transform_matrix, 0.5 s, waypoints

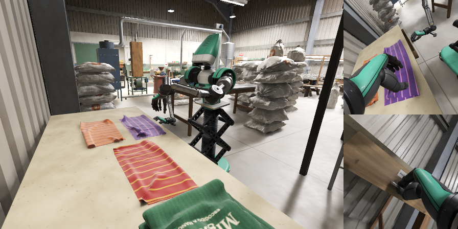R 485 -219 710, 89 -1 -46, 46 1 89, 0, tips 15 43 123, 22 51 125, 5 49 123, -12 53 121, -29 55 110. L 591 204 971, -10 -5 -99, -8 100 -4, 46, tips 15 -16 125, 21 -77 126, 4 -77 125, -13 -77 121, -27 -79 109. Base. Camera 1054 1174 1268, -46 -84 -29, -88 48 1
right matrix: 0.001 0.464 0.886 0.485 1.000 0.010 -0.006 -0.219 -0.012 0.886 -0.464 0.710; gripper: 0.000; thumb: 0.015 0.043 0.123; index: 0.022 0.051 0.125; middle: 0.005 0.049 0.123; ring: -0.012 0.053 0.121; little: -0.029 0.055 0.110
left matrix: -0.991 -0.082 -0.101 0.591 -0.078 0.996 -0.050 0.204 0.105 -0.041 -0.994 0.971; gripper: 0.046; thumb: 0.015 -0.016 0.125; index: 0.021 -0.077 0.126; middle: 0.004 -0.077 0.125; ring: -0.013 -0.077 0.121; little: -0.027 -0.079 0.109
base: 0.000 0.000 0.000

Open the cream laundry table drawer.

right matrix: -0.002 0.464 0.886 0.443 1.000 0.001 0.002 -0.219 0.000 0.886 -0.464 0.711; thumb: 0.020 0.075 0.105; index: 0.019 0.031 0.116; middle: 0.005 0.043 0.120; ring: -0.011 0.050 0.120; little: -0.028 0.048 0.109
left matrix: -0.991 -0.082 -0.101 0.590 -0.078 0.996 -0.050 0.205 0.105 -0.042 -0.994 0.971; middle: 0.004 -0.078 0.125
